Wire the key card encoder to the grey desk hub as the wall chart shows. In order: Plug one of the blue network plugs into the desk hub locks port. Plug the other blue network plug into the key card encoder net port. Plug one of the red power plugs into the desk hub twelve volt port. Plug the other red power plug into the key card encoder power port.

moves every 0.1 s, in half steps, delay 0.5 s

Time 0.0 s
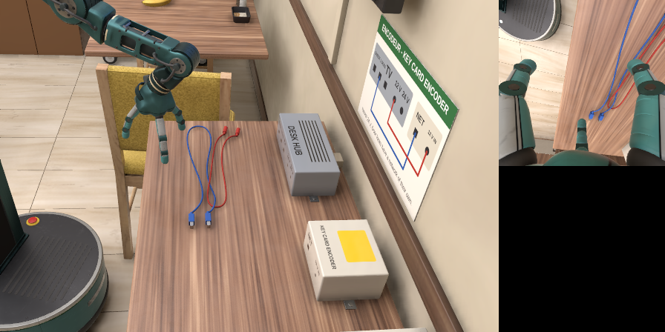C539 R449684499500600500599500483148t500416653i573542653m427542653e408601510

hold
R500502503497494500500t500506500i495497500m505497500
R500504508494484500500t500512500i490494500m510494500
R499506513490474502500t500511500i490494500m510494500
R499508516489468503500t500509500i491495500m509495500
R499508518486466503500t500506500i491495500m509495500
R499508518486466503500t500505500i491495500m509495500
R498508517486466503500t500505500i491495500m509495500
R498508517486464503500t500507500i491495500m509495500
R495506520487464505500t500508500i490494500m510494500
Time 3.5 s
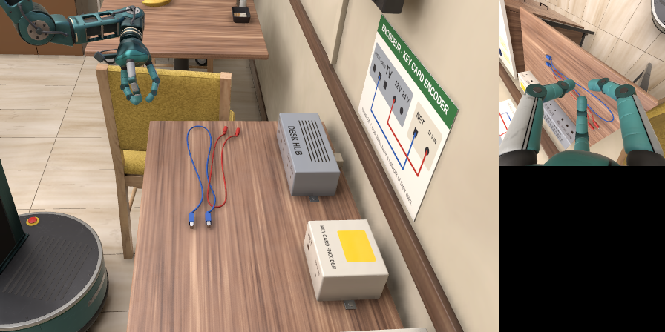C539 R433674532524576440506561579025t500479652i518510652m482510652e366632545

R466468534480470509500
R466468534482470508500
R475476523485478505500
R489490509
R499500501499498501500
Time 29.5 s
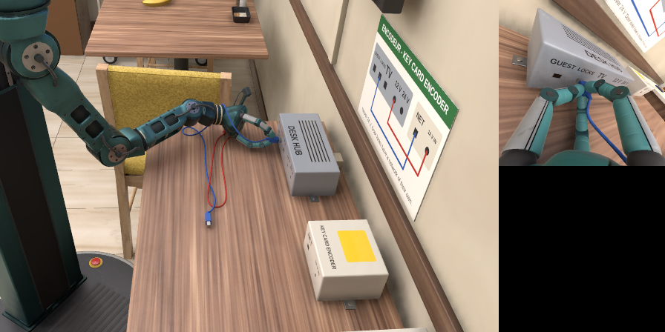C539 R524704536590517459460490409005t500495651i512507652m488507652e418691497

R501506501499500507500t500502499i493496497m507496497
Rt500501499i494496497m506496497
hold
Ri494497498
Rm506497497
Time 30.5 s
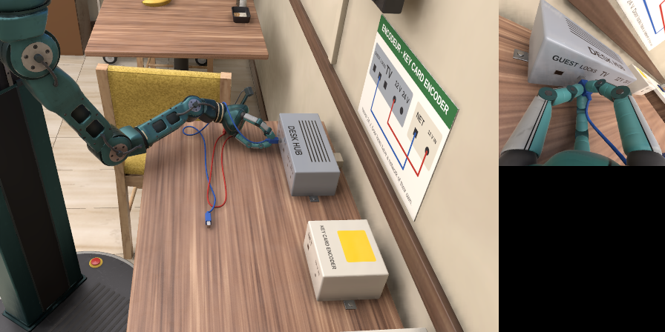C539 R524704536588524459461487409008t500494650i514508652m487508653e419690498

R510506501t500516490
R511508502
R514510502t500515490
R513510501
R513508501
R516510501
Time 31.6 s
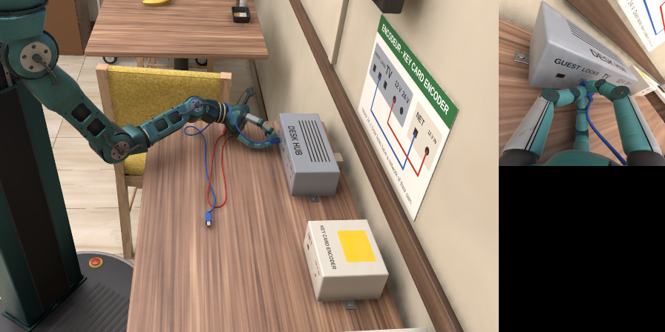C539 R526705536588523459461487409002t500500648i513508652m488507652e420689499

hold
R508504500
R500500500t500507496i476486485m522488486
Rt500502499i491495496m508495496
Rt500499500i501500500m500500499
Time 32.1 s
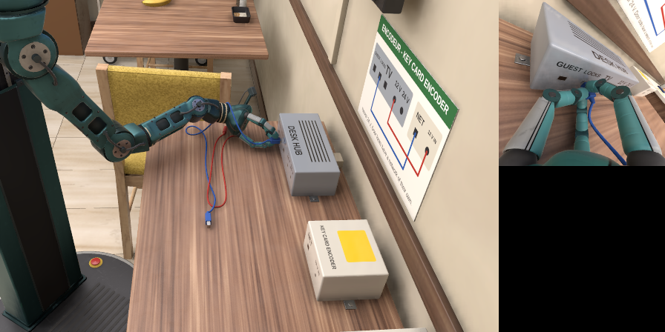C539 R527705537588523459461487409005t500503646i514508652m489506651e421689500

Rt500499500i501501500m499500500
Rt500498500i501501500m499500499
Rt500497500i502501500m499501500
Rt500496500i502501499m498501499
Rt500496500i502501499
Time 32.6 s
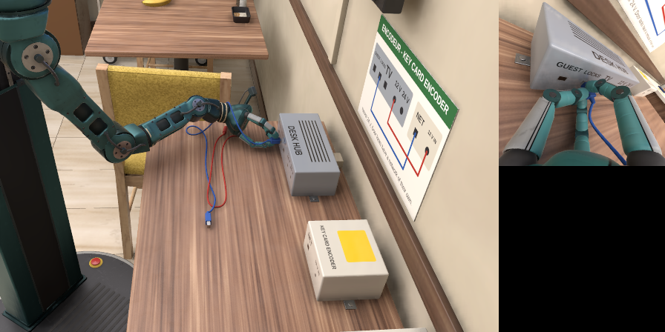C539 R527705537588523459461487409005t500503646i514508652m488507652e421689499

Rt500498500
Rt500491504i500500501m500500501
Rt500486505i501501501m497501501
R500498500499500507500t500483505i503502500m495503501
R500498500499500513500t500487503i502501500
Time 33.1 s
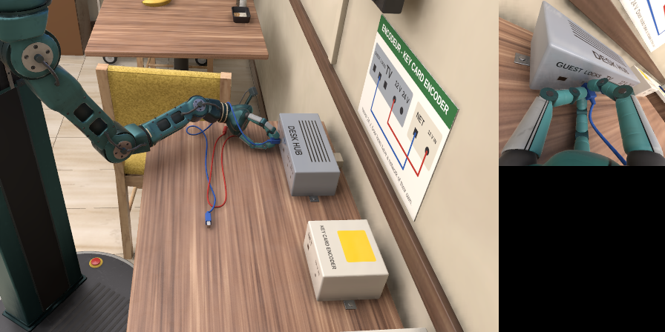C539 R527705536588524459461487409007t500500646i517510652m486508652e421689499

hold
R497500500t500495501
R496500499t500495502
R493500496t500495502
R491500495
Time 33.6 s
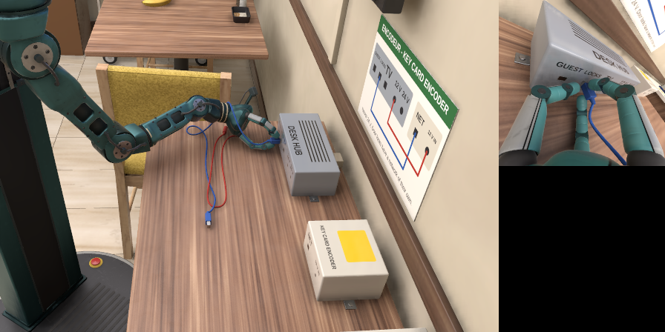C539 R527705536588525459462486409021t500485651i519511652m483510652e421689499

R490500493
R491500495t500501500
R493500496
R497500497
R499500499
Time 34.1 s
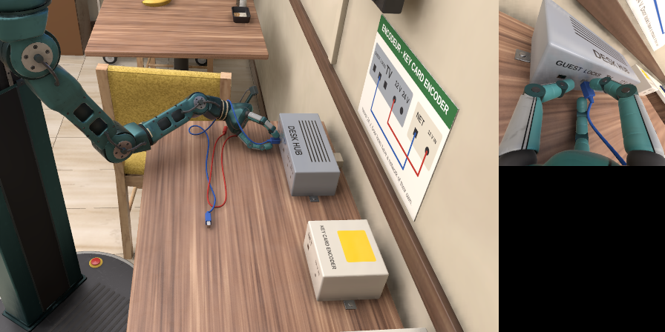C539 R526705536587529459462484409030t500476652i520512653m480512652e421689499

R499500499
hold
hold
hold
hold
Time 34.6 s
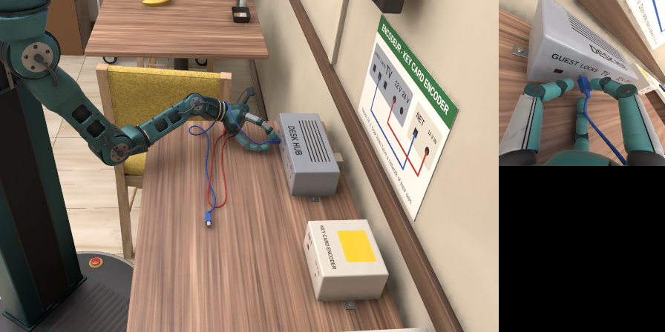C539 R524705535587529459462484409030t500476653i520512653m480512652e419690498

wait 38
Rt500502500
R499498499t500504499i497498499m503498499
Rt500509496i489494495m511494495
R500498497t500505500i496498500m504498500
Rt500503501i498499501m502499501
Rt500501502i504502502
Rt500504501m503498501
Rt500505500m504498500
Rt500505500m504498500
Rm505497500
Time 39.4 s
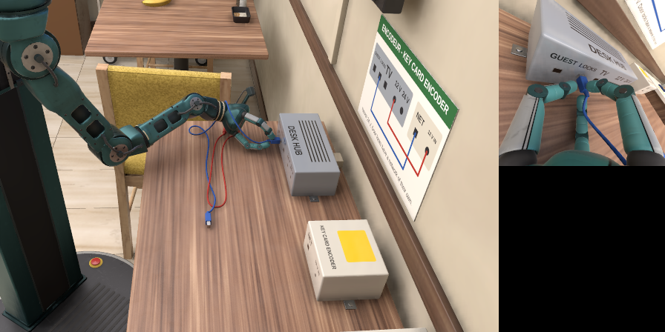C539 R524705535587529459462484409017t500483651i515508651m485509650e419690497

Rt500506497i492495497m508495496
Rt500507497i491495497
Rm507496496
Rt500506497i493496497m508496496
Rt500506497i492495496m509495495
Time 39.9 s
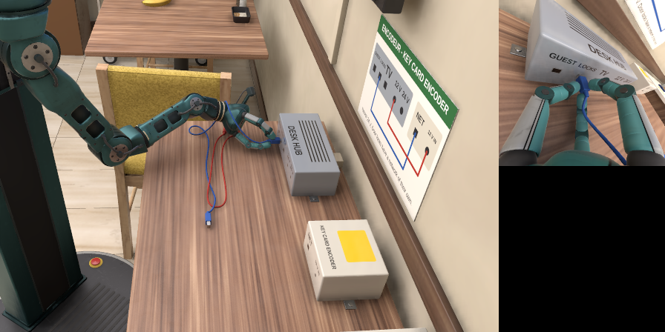C539 R524705534587529459462484409015t500488653i518511653m487508653e419690497

Rt500507496i491495495m510494494
Rt500508496i490494495m511494494
Rt500509495i489493494m512493493
R503500500i488493493m513493492
R506500500t500510495i487492493m514492492
R508502500t500511494i486492492m515491491
R513502498i485491492m516491491
R516502498500500503500t500512494i484491491m517490490
R517502499t500512493i483490490m518490488
R520504499t500512493i482489489m519489487
R520504497i480489489m520488487
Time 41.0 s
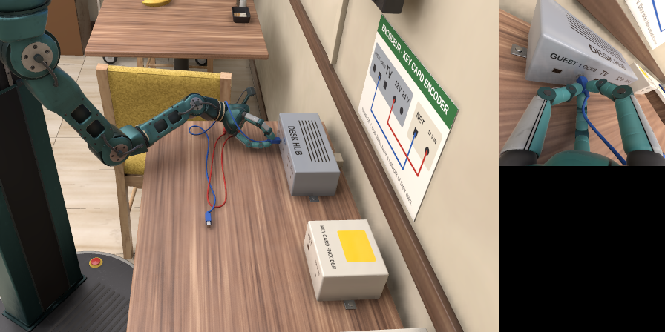C539 R524705535587529459462484409008t500492651i515508651m489506652e419690498

Rt500510494i479488487m521488486
hold
R512504493t500510495i477487486m522487485
Rt500510494i476486485m523487484
Rt500511493i475486484m524486483
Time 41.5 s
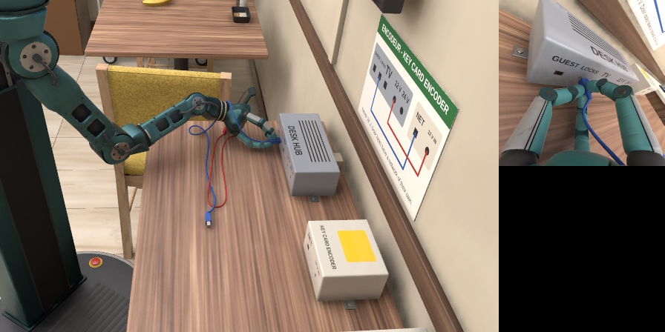C539 R525705535586529459462484409005t500497649i515509651m489506652e420689498

R507502496i474485483m525486482
R501500499
R500500500t500504496i481489488m518490488
Rt500490502i494496497m503498497
Rt500480505i503502501m492505501
Rt500479505i505503501m490506501
R501502499500500500500t500487503i506503501m491505501
Rt500496501
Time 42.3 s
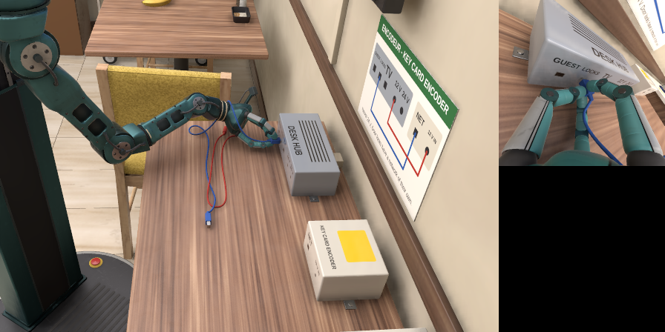C539 R526705535587529459462484409004t500499648i515509652m490506651e420689499

R499500501i501500500m499501500
R499500501500498500500t500499500i501501500m499500500
R499500499496490504500
R498502493492480512500t500498500m499501500
R498498490491474513500i501501500
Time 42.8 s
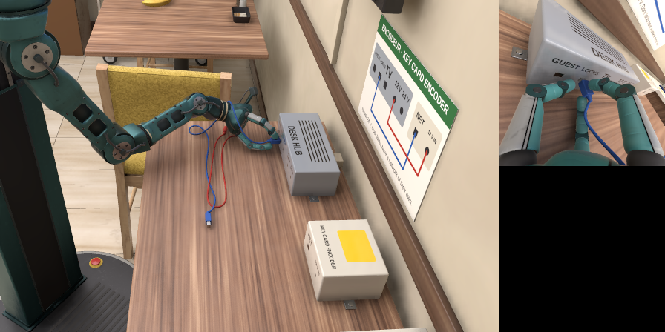C539 R526705535586529459462484409028t500477652i519511652m481511652e421689498

R498496490489472512500
R497494492489474512500
R497494492489474512500
R498494493489472512500
R500494494488472513500
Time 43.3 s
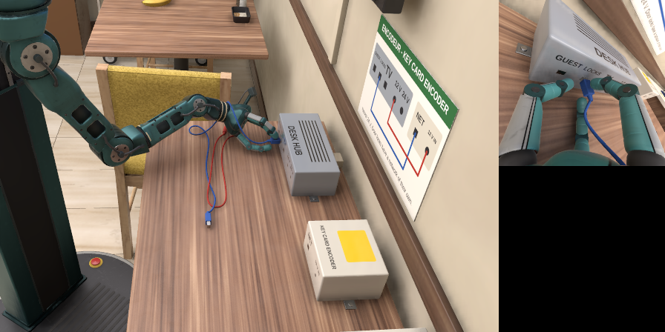C539 R526705535588531464470480407032t500476653i521512652m479512653e420690496

R501494496488474513500
R501492496489474512500
R503494497491474513500
R503494497491474513500
R501494496489476512500
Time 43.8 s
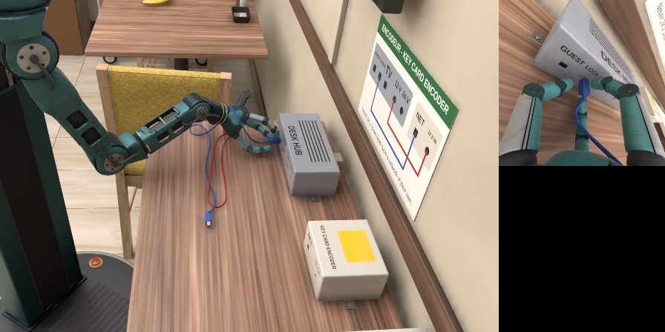C539 R525704534591538484496469405034t500475653i522513652m478513653e419692490

R498496496490478510500t500502500i498499500m502499500
R500496497495486509500t500505498i495497498m505497498
R500498497497492506500t500501500i499499500m501499500
hold
hold
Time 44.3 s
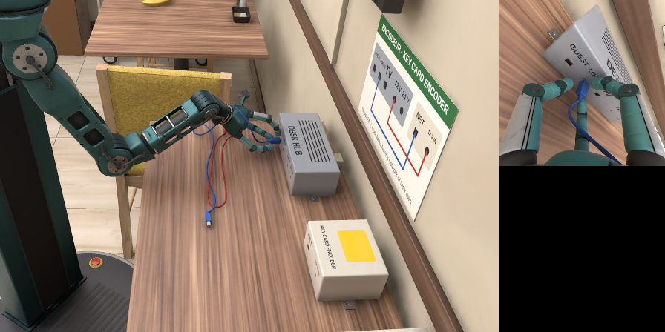C539 R525703533588548501523460411034t500475653i522513652m478513653e423691488

hold
R503498497t500502499i498499499m502499499
R505496494t500508497i491495496m510494496
R504498496t500505500i496498500m504498500
Rm502499501
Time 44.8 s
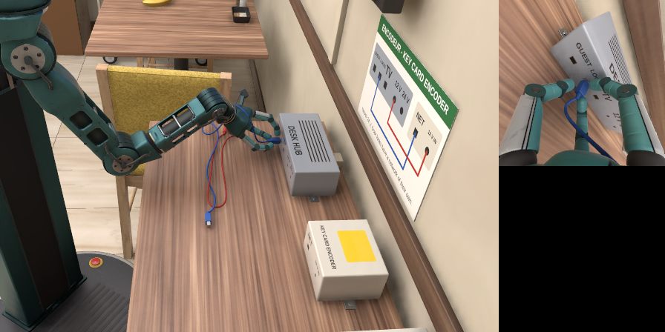C539 R525702533584553509536458417029t500477652i520511652m480511652e427690488

Rt500496501i500500502m496502501
Ri497499501m497502501
Ri496498500
Ri496498500
Ri496497500
Ri496498500
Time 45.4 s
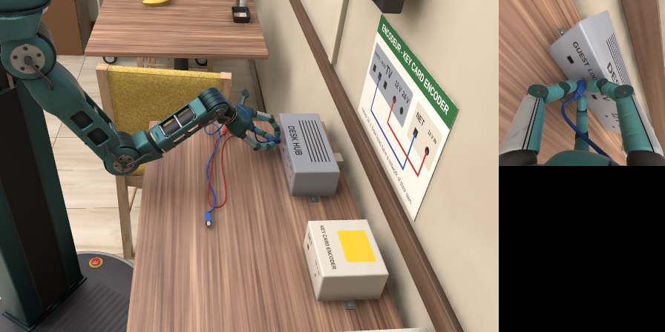C539 R526702532584553509536458417020t500482652i516509652m484509652e427689488

Ri496497500
Ri495497500
hold
Rt500501500i498499499m502499499
Rt500505498i493496495m508495496
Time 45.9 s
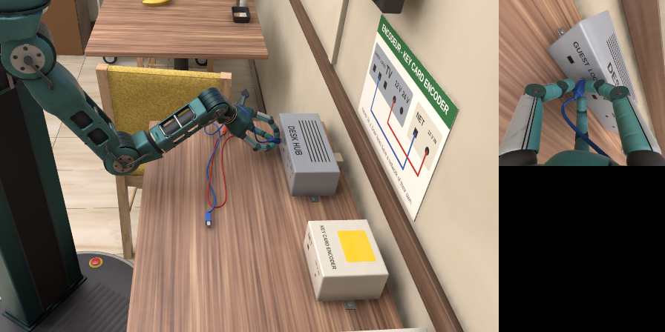C539 R525702532584553509536458417021t500478652i512507653m481511653e427689488

hold
Rt500504499
Rt500503499i495497497m505497498
Rt500504499i494497497
Rt500505498i493496496m507496497
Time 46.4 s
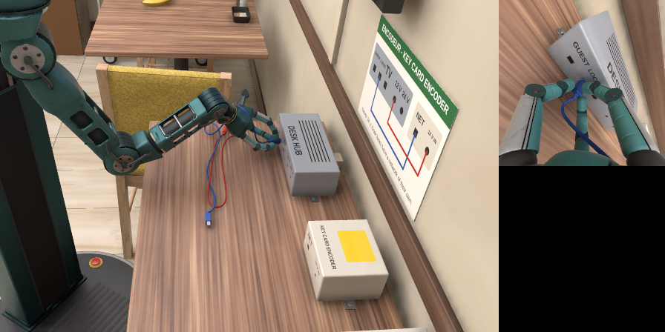C539 R525702532584553509536458417018t500478652i507504653m482511653e427689488

Rt500506497i492495495m508496496
R500500500500500500500t500507497i491495494m509495496
Ri490494493m509495495
Rt500508497i489493493m510494495
Rt500509496i488493492m511494494
R503502500i487493491m512493493
R506502503t500510495i486492491m513492493
R509502503t500511494i486492490m514492491
R510504504t500512494i486492490m515491491
R511506502t500513494
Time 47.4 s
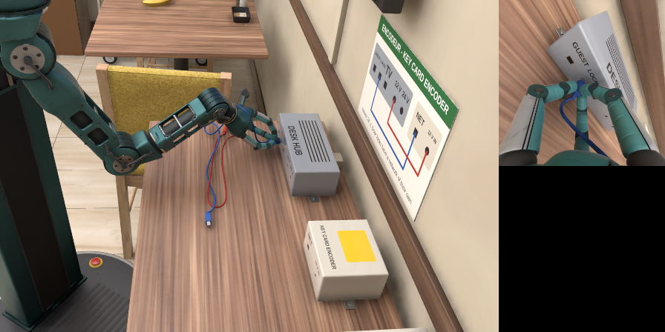C539 R526702532584553509535458417008t500482651i504502650m487507650e427689488

R513506504t500514493i486492490m517490490
R516506504
R517506502t500515492i486492490m518489488
R519508504t500516491m519488487
R519510504t500517491m520488486
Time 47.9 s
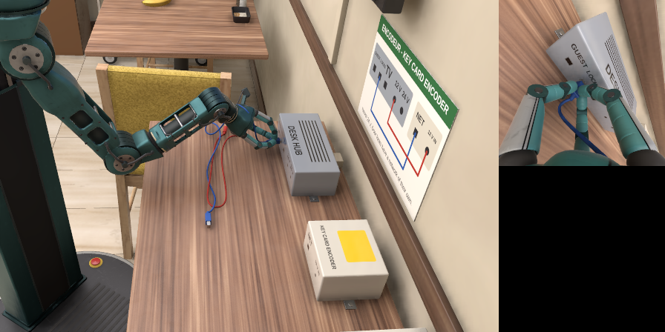C539 R526702532585553509535458417005t500483651i501501649m488507650e428689488

Rt500517491m521487486
R510514501i487492488m522487485
Ri487492488m522487484
Rt500515492m523487483
Ri488493489m524486482
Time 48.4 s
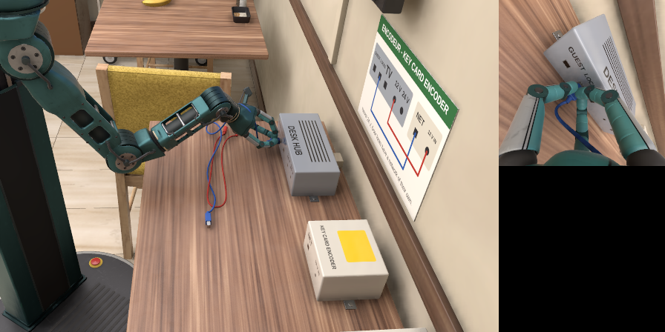C539 R528701533585552509535458416005t500485649i496498645m488507650e429688489

Rt500516491i496498497m525486481
Rt500517490i499500500
Rt500518490m526485480
Rt500519489i499500499m527484478
hold
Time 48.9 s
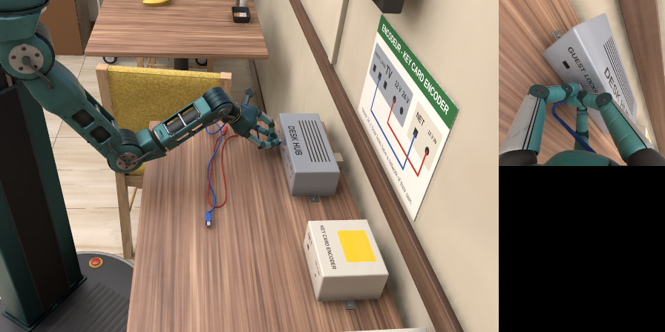C539 R528701533584553509536458417013t500487648i484490635m489506650e430688489

Rt500521487i498499498m529483476
hold
R508510500t500516491i503502504m524486482
R504508498t500513493i507504507m521488485
Rt500509495i512507510m516491489
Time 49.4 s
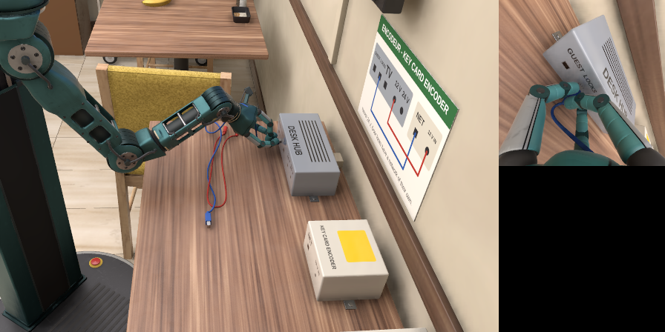C539 R528701533584553510536458417016t500486649i481489633m488507650e430688489

R504508498t500501499i524514515m505497497
Rt500494502i534520518m495503501
Rt500493502i534520517m492504502
Rt500491503
Rt500492503i510506503
Rt500497501i507504503
Rt500501500i508504503
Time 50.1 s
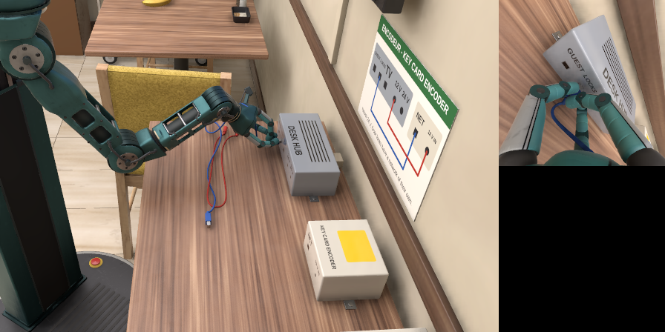C539 R528701533584553510536458416013t500486649i486492635m488507650e430688489

R500500500i509505504
R496504499i510506504
R491508497
R490508499i508505503
R493506499
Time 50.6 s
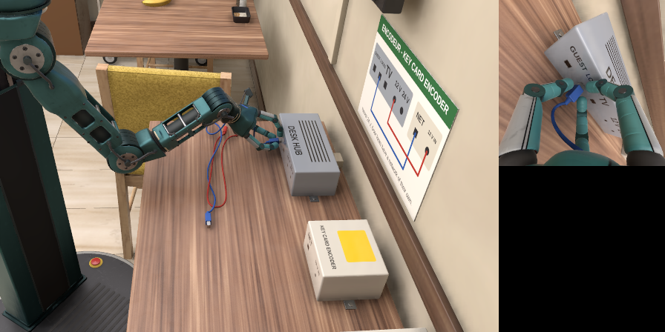C539 R528702533584553509536458417025t500476653i514508650m481511652e430688489

R494504500
Ri501500500
Ri497498499
Rt500501500i495497498m501500500
Rt500503499i493496497m503498499
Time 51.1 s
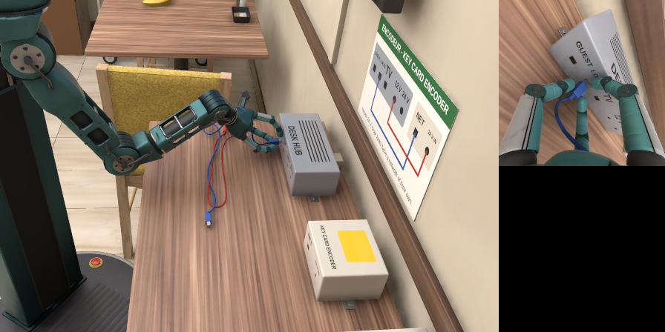C539 R526704533584553509536458417030t500478652i523513654m481511652e427689488

Rt500501500i497498499m500500501
Rt500505500i496497500m503498500
Rm503498501
Rt500505500i496498500m504498500
Rt500498500i496497500m504498500
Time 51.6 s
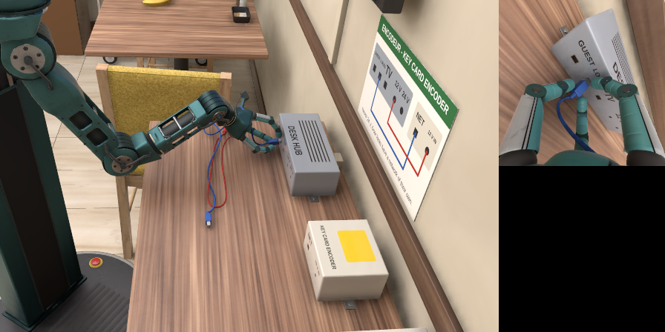C539 R525704533584553509536458417028t500478652i521512653m481511652e427690488

Ri496497500m501500500
Rt500498500i496497500
Ri495497500
Ri495497500
Ri495497500
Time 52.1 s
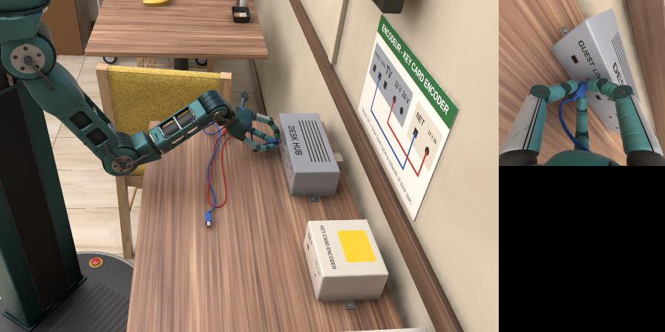C539 R525704533584553509536458417018t500483653i515509652m484509653e427690488

Ri495497500
Rt500503499i498499498m503498498
Rt500507498i494496496m509495496
Rt500510496i490494493m513493494
Rt500510496i490494494m513492494
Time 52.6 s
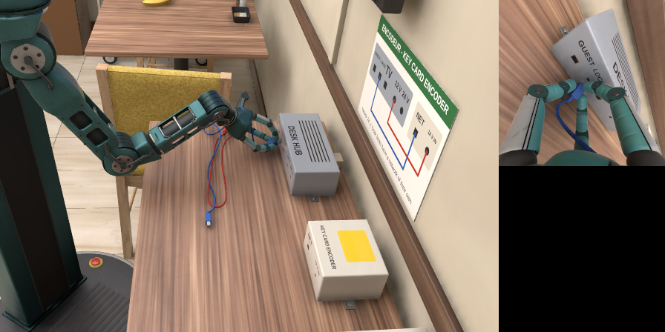C539 R525704533584553509536458417015t500480653i509505653m485509653e427690488

Ri494496495m513493493
Rt500507497i500500499m509494495
Ri501500501
Rm509494495
Rm509494495
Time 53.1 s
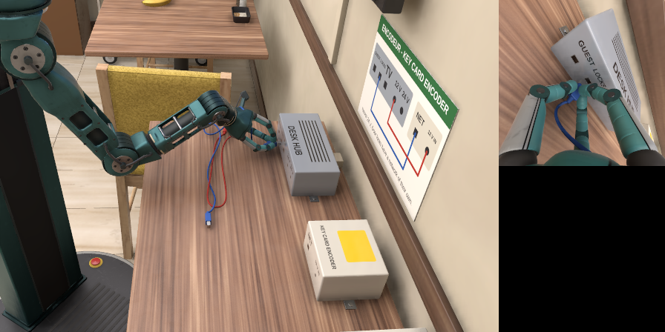C539 R525704533584553509536458417006t500483652i501501649m487507652e427690488

hold
hold
Rm509493495
Rm509493495
Rm509493495
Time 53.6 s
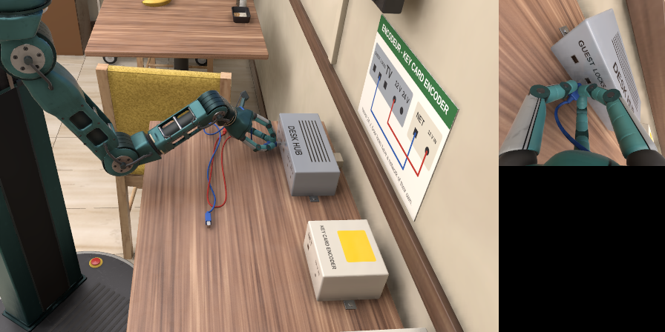C539 R525704533584553509536458417006t500483652i502501650m487507652e427690488

Rm509493495
R496500499m509493495
R496498499500500503500m508493495
R497492500499502507500m508492495
R501486501499504510500m508492495
R501486501500506511500m508492495
R501490499500504511500m509492495
R501492499m509492495
R503496500500502503500i501500500m509492494
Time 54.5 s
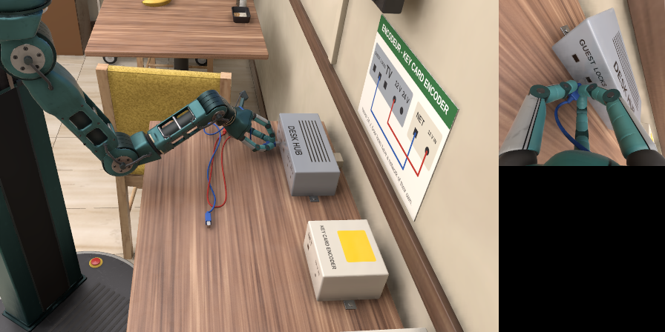C539 R525704532584554509536458417006t500483652i502501650m487507652e427690488

Rm509492494
R504500501m509492494
R506500500m509492494
R506500500t500508496i499499500m509492494
R506500500m509492494
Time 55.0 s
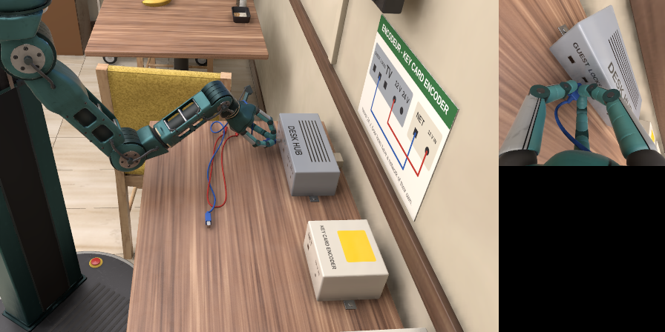C539 R525701532579561506537461416006t500483652i502501650m487507653e431687490

R506500500m509491494
R507500501i499499499m509491494
R510500501t499509496m510491494
R510500501t499510495i497498498m511490492
R510500501m512489492
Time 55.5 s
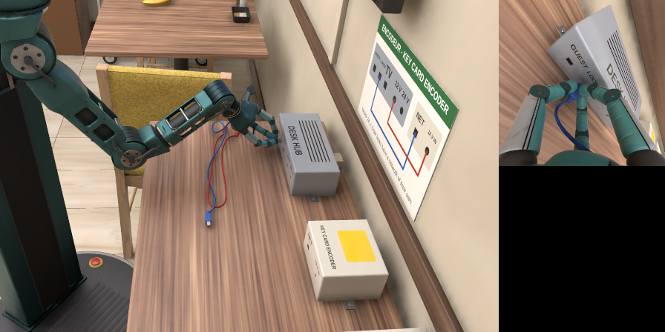C539 R526701533579561506536461415006t500483652i502501650m487507652e432687490

Rm511490492
Rt499510496m511490493
Rt499510496m511489493
Rt499510496m511489493
Rt499512494i495497497m513488491
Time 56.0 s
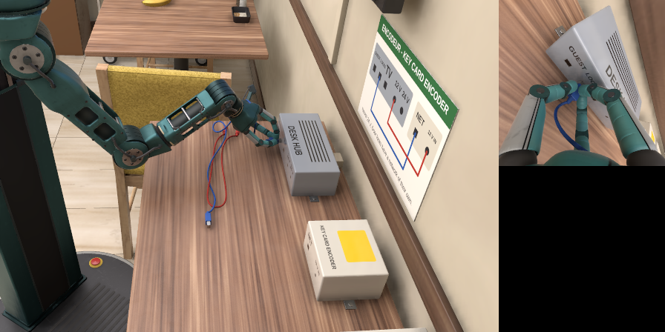C539 R527701533579561506536461415006t500483652i502501650m487507652e433686490

R506502500t499513494i494496496m515487490
Ri493496496m515487490
R508502500t499513494m515486490
R510502501t499513494m515486490
Rt499513494i494496496m515486490
Rt499513494m515486489
